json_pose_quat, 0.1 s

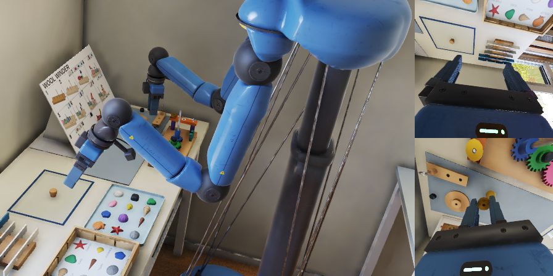R 469 -396 110, 1 0 -100, -50 87 -1, 27. L 482 285 248, 43 0 -90, 0 100 0, 94. Base. Camera 31 1371 1071, 10 -86 -50, -97 -20 15
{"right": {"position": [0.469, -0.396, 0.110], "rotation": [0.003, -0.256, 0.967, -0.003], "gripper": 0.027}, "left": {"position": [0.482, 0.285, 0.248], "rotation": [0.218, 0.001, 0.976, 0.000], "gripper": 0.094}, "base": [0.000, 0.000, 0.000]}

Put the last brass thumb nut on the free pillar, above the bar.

{"right": {"position": [0.438, -0.405, 0.116], "rotation": [0.000, -0.417, 0.909, -0.001], "gripper": 0.000}}
